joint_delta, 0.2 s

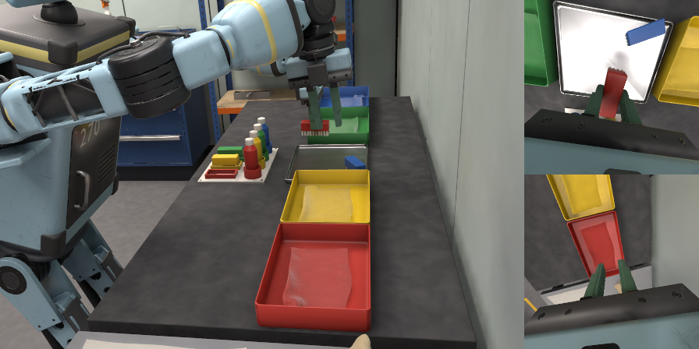R joints 118 17 -85 65 -90 97 -40, 604 -116 319, 13 -1 -99, 99 -4 13, 24. L joints 83 54 -62 79 73 -93 13, 550 424 138, 6 0 -100, -13 -99 -1, 29. Torso joints 476. Base. Camera 632 -1043 618, -16 91 -39, 99 13 -8

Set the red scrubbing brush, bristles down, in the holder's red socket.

R501500500502500501501500 L495550497599530484563493 B500500500
